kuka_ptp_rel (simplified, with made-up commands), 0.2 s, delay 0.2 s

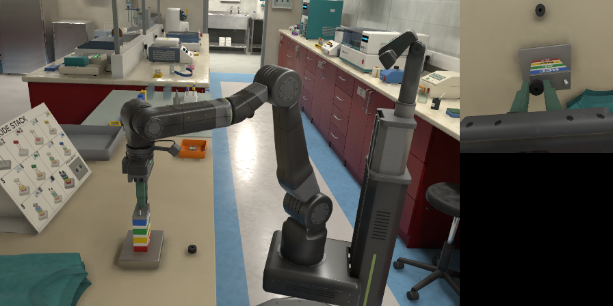R joints -44 29 63 0 88 -150, 481 319 148, 0 0 -100, -25 97 0, 23. Torso joints 252. Base. Camera 65 1204 664, 19 -91 -37, -97 -23 4

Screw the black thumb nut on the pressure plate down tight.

PTP_REL {A1 -0.03, A2 0.03, A3 -0.01, A4 -0.03, A5 0.01, A6 25.59}
GRIP(17.7)
